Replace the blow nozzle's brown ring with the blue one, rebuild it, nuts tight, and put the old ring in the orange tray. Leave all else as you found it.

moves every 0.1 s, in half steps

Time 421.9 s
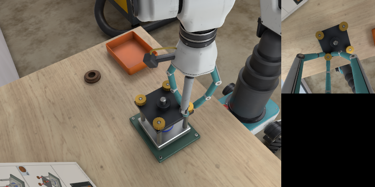C552 R523617330500600500535500593022t500482699i516509699m485509699e500551416

R502498500500548500500
R502498500500548500500
R502498499500548500500
R502498499500548500500
R502498499500548500500
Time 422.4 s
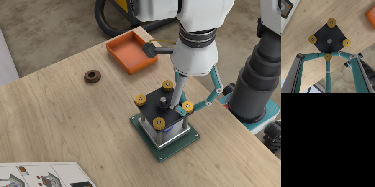C552 R523617330500600500565500576022t500482699i515509699m485509699e500550417

R502498500502546500500
R502498500502546500500
R502498500500548500500i488492496m512490495
R502498500500548500500
R502496500500548500500
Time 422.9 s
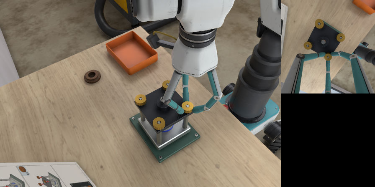C552 R523617330500600500586500551022t500482699i515509699m485508699e500549417

R502496500500548500500
R502498499500548502500t500511496i486491495m514489494
R502498500500548502500t500513496i484489494m516488493
R502498500500546500500t500514495i483489493m517487492
R502498500500546500500i482488493m519487492
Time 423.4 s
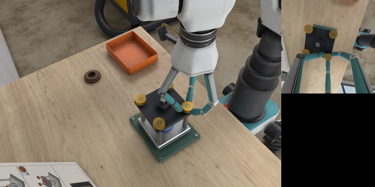C552 R523617330500600500598500520022t500483698i515509699m485508699e501547417

R502496500500548500500
R502496500500548500500
R502496500500548500500
R502496500500548500500
R502496500502548500500e507488498
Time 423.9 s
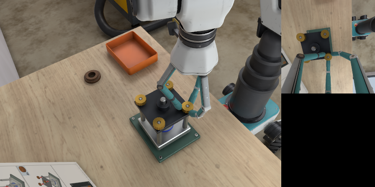C552 R523617330500600500599500486022t500483698i516508699m485509699e501546417

R502498500502548500500m517485492
R502498500500548500500
R504498501500548502500
R502498500500548500500
R504496501500548500500i480491492m516484492
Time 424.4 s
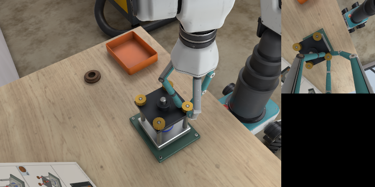C552 R523617330500600500589500454022t500482698i517506699m487510699e502544417

R504496501500546500500
R502496500500538500500t500515495i479494493m515482492
R502498500500528500500i480496493m514480492
R502498500500520500500
R502496500500518500500i479498494m515479492
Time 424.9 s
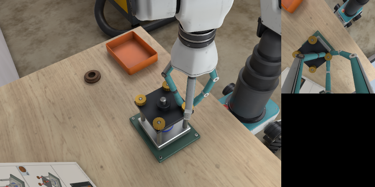C552 R523617330500600500576499435022t500483698i517506699m485509699e502543418

R504496499501516502500
R504498499501516502500
R504498499500516500500i478497493
R504498501500518500500
R504498501500518500500
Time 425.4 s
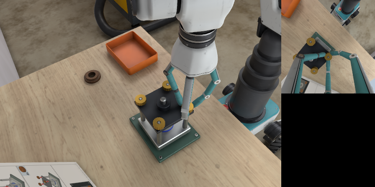C552 R523617330500600500568500427022t500483698i517506699m486509699e503542417

R504498501500518500500
R504498499500498500500t500513496i477498493
hold
hold
hold
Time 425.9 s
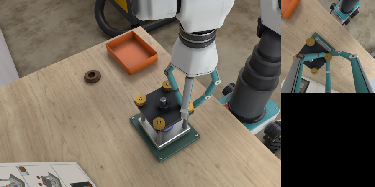C552 R523617330500600500568500427022t500483698i516508699m485508699e503542417

hold
Rt500510497i484497495m513487494
R502496499t500503499i494499498m504495498
R502490500t500499500i501500500m499500500
R502480500t500499500i501501500m499500500
R502458500500496500500t500498500i501501500m498500500
R499440504500490500500t500498500i502501500m498501500
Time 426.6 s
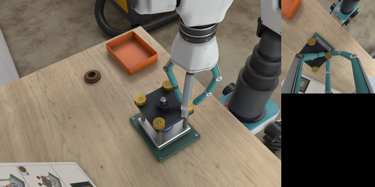C552 R523613330500600500569500428026t500481698i518509699m483509699e503541418

R482440516500486502500t500496500i504503500m495503500
R459452533500482502500t500496501i504503500
R431474555500480500500t500496501i503503500
R410494570502478500500t500497501m498501500
R399510580502476500500
